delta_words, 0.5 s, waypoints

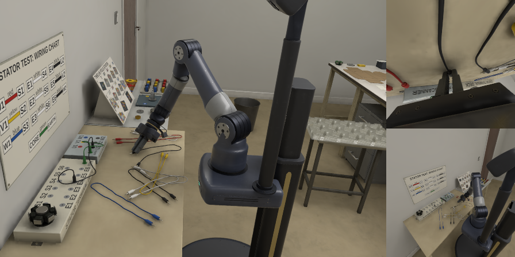R -207 779 1409, -49 70 -52, 73 0 -69, 10. Base. Camera 794, 3 42 91, 100 -7 0

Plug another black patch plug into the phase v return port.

R left 26 up 76 away 1 tipaway 18 ccw 17 tipleft 14 close 10 B500500500
